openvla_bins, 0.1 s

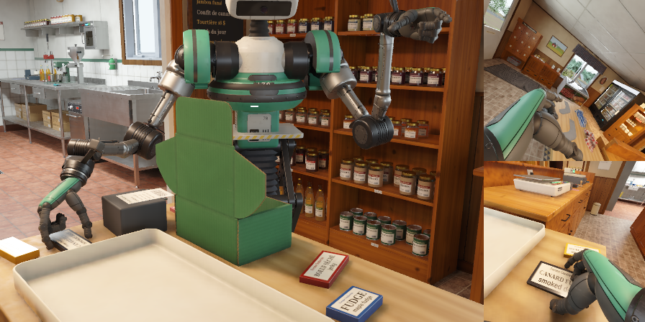R -372 166 1022, 35 93 -15, -72 16 -67, 47, tips 15 5 124, 15 89 125, 6 44 75, -10 40 66, -21 39 60. L 395 -305 1058, -43 42 -80, -88 2 48, 72, tips 15 12 123, 16 -105 124, 6 -44 74, -10 -40 66, -21 -39 60. Base. Camera 403, 0 -97 -22

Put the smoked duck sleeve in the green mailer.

128 128 128 128 128 128 114 127 131 128 128 124 128 128 128 128 128 128 128 128 128 128 128 128 128 128 128 128 190 128 128 128 128 128 128 128 128 128 128 128 128 128 128 128 128 128 128
